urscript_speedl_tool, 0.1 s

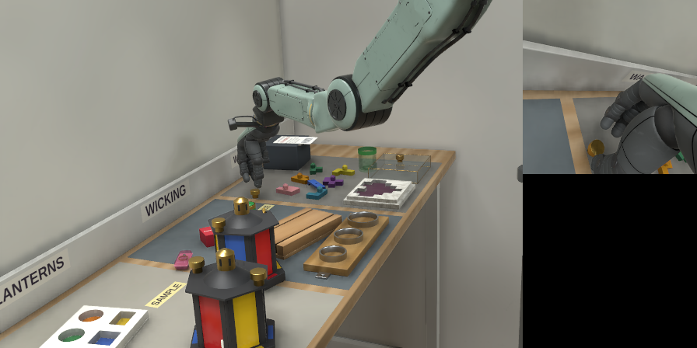R -58 508 1618, 0 100 0, -34 0 94, 37, tips 20 28 149, 31 84 150, 8 84 150, -13 49 79. Base. Camera 562, -2 29 96, 100 8 0

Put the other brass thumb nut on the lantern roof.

speedl(in_tool([-0.001, 0.000, 0.038, 0.00, 0.00, 0.00]), a=5)
rq_move(174)
set_thumb([0.000, 0.000, 0.000])
set_index([0.000, 0.000, 0.000])
set_middle([0.000, 0.000, 0.000])
set_ring([0.000, 0.000, 0.000])
set_base([0.000, 0.000, 0.00])
